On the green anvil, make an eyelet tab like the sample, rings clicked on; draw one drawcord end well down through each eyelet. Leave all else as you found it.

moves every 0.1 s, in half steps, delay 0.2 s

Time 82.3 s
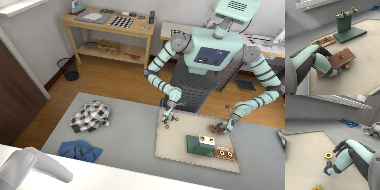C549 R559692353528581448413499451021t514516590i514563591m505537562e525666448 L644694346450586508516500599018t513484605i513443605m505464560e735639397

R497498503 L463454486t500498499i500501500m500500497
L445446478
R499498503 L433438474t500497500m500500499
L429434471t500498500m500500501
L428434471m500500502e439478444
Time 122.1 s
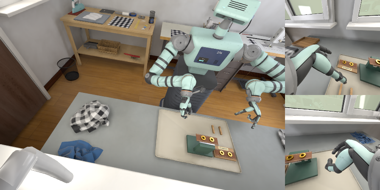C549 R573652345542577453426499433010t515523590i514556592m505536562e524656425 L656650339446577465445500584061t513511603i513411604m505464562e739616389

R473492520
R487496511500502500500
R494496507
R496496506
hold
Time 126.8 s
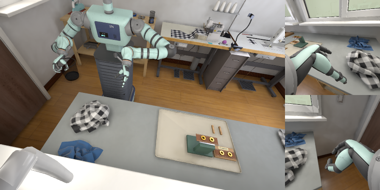C549 R374650416540577450423500437010t515523590i515556592m505536562e329655497 L468649401447577465445500583061t513511603i513411604m505464562e552616451

B493458500
B493462500
B494466500
B496471500
B496475500
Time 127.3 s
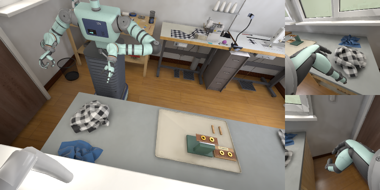C549 R350650423540577450423500437010t515523590i514556592m505536562e305655505 L444650409447577465445500583061t513511603i513411604m505464562e528616459

B497480500
B498485500
B498490500
hold
hold
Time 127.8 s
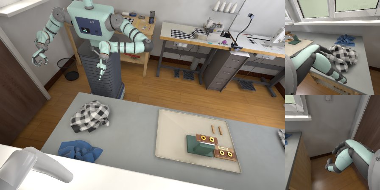C549 R338650427540577450423500437010t515523590i514556592m505536562e293655509 L432649413447577465445500583061t513511603i513411604m505464562e515616463

hold
hold
hold
hold
hold
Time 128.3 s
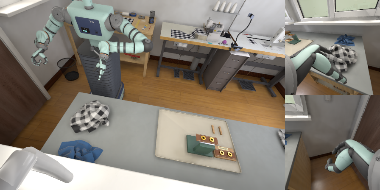C549 R337650428540577450423499437010t515523590i515556592m505536562e292655509 L432650413447577465445500583061t513511603i513411604m505464562e514616463

hold
R500500504 L501502504t500499500i500502501
R492520514 L504522511t500494501i500511498e502532512
R481546524499498498500 L506546521499502503500t500491499i500516491e507564531
R475568535 L509568531t500488495i500514488e510588550
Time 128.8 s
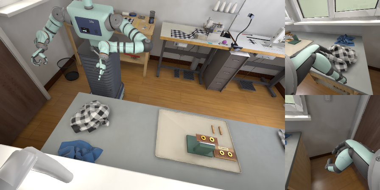C549 R337650428540577450423499437010t515523590i515556592m505536562e292655510 L432650413447577465445500583061t513510603i513411604m505464562e515616464

R473582542497498499500 L511584536497502503500t499487488i500510489e510596567
R474590544497496497500 L513592536497504503500t500489488i501510495e506596579
R476592545 L512594534t500489491i501510498e500590585
R480592544497498499500 L509594531499502503500t501490496i501511500e492584588
R483594540 L509594529t501490499i500505500e489566579
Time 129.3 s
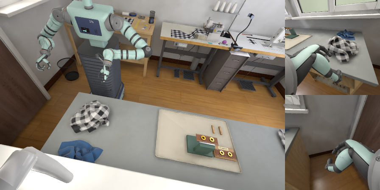C549 R331670437543575450424500435010t515523590i515556592m505536562e287656532 L434670421444575465447500585031t513492594i513433592m505464562e517638479

R487596539 L509596529t501492500i500502500e490544559
R490594538 L508596527t500499499i501503498m500500499e490530542
R494592536 L505592524t499504500i500502500m499500500e484534542
R498588535 L506584521t500499500e479538546
R500568528 L504566518m500500501e480528533
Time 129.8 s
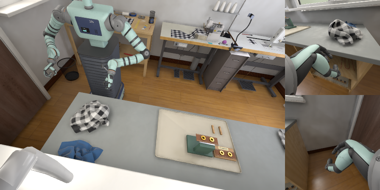C549 R326696448544575450425499434010t515523590i515556592m505536562e290658551 L436697429443574465448500585014t514480591i514443591m505464562e515654497

R501546519 L502546512t501496500e487516516
R500526511 L502526506t500498499i500503499
R500512506 L501512504t501493497i502509496m500500498
R501504504 L501504502t500499500i500502500m500499500
R501502502 Lt500500501i499497501
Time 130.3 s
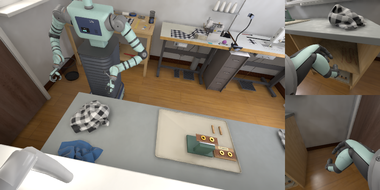C549 R326713454544574450425500434010t515523590i515556592m505536562e296661557 L437714432443574465448500585012t514479590i514444592m505464562e511661505

L501498502i499495502m500500501
hold
hold
hold
R501504502e512512508 L499504503e492518518
R501516502e528532517 L499516503e481542541
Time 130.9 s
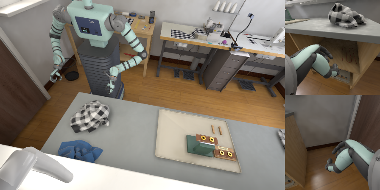C549 R326715454544575450425500434010t515523590i515556592m505536562e297662557 L437715432443574465448500585010t514477591i514444592m505463562e510661505

R501526504502500499500e535546521 L501528502e474558550
R501534502e537554518 L501536502500500500500e471564549
R501546502e540558515 L501544502e466568547
R501550502e539558513 L501550502500500500500e465568543
R501544502500500500500e529552510 L501544502e472560534
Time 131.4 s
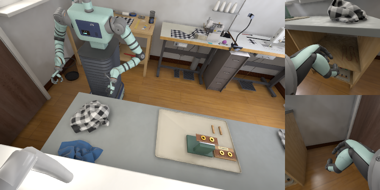C549 R326721455544575451425501434010t515523590i515556592m505536562e304671561 L437721433443575466448499586011t514477591i514444592m505463562e505672514

R501538502e522548507 L501538502e477554525
R501536502e519546506 L501536502e479552523
R501538502e518546504 L501540502e478552521
R501540502e518546504 L499540503500500500500e475552520
R501538502e518546504 L499536503e479550518
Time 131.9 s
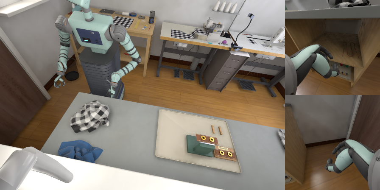C549 R326734455544575451425501434010t515523590i515556592m505536562e311685563 L437734433443575466448499586011t514477591i514444592m505463562e498688523

R500536500e516546503 L501536502e480550516
R500538500e516546503 L500538500e478550515
R500538500500500500500e518546502 L500538500e476550515
R501538502e518544502 L500536500e476548515
R501536502e515542501 L501536502e478546515
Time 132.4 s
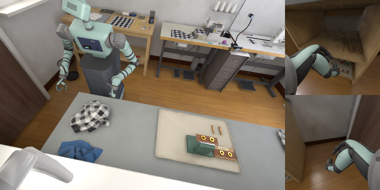C549 R326746455544575451425501434010t515523590i515556592m505536562e316698564 L437746433443575467448498586011t514477591i514444592m505463562e492702528

R501534502e513542501 L501534502e479546512
R500534500e517544500 L500536500e475548513
R500536500e520544501 L500536500e471548515
R500534500497500499500e520544501 L500534500e469546516
R500528500e520542501 L500528500e469544516
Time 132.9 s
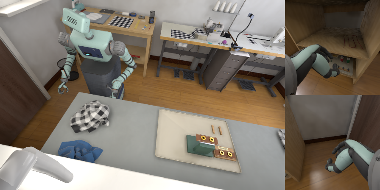C549 R326757455544575451425501434010t515523590i515556592m505536562e320710565 L437757433443575467448498586011t514477591i514444592m505463562e486715532

R502518499498500501500e518538502 L500518500498498501500e469540514
R502506499e517526500 L499506498496498501500e469526514
R500498500498500501500e515512499 Le476510509
L501496502
hold
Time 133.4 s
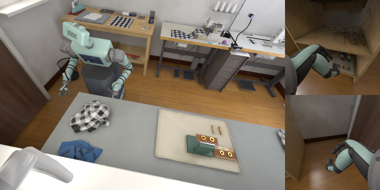C549 R326764455544575451425501434010t515523590i515556592m505536562e325720565 L437764432443574466448499585011t514477591i514444592m505463562e478726536

hold
hold
B503500500
B513499499
B529497499
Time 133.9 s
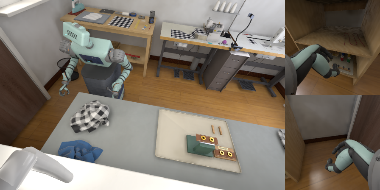C549 R326763454544575450425500434010t515523590i515556592m505536562e326720565 L437763432443574465448500585011t514477591i514444592m505463562e477725537

B542496498
B549496498
B547496498
B539497498
L500494506 B524498499
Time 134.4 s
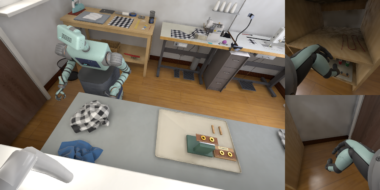C549 R322764438544575450425500434010t515523590i515556592m505536562e322720549 L433764416443574465448500585011t514477591i514444592m505463562e473726520

hold
hold
hold
hold
hold
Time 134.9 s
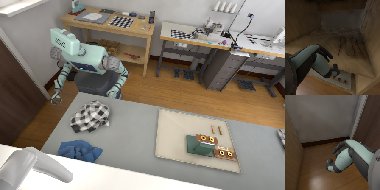C549 R319763428544574450425500434010t515523590i515556592m505536562e320719539 L430763405442574465448500586011t514477591i514444592m505463562e470725510

hold
hold
hold
hold
L495502476508492493500e488524468
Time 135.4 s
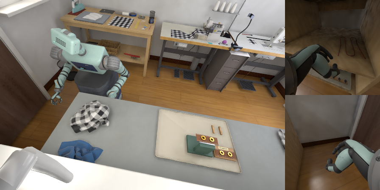C549 R319763428544575450425500434010t515523590i515556592m505536562e320720539 L430764405442574466448500586011t514477591i514444592m505463562e470725509

L492508450516486486500e475546432
L489510436518482480500e467552410
L490510431520480480500e459550400
L490510431522478479500e453544391
L490510431523478476500e452534388
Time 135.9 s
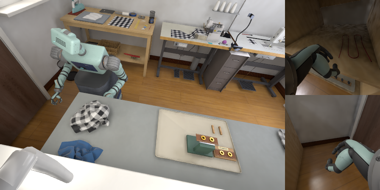C549 R319764428544575450425500434010t515523590i515556592m505536562e320720539 L428766396452582468441497581011t514477591i514444592m505463562e465733497

L489510429521478477500e451522384
L489510429521480477500e453512385
L489512429522480479500e455502384
L490512431522480479500e457492384
L491510435520480480500e463482388
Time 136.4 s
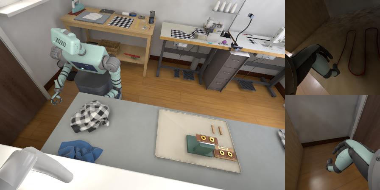C549 R319764428544575450425500434010t515523590i515556592m505536562e320720539 L426770376476595479425496566011t514477591i514444592m505463562e453741467

L492508439518482480500e466474397
L494504455514486486500e472476425
L497500474508492493500
R501496502 L500498487503496497500
L500498494501498497500
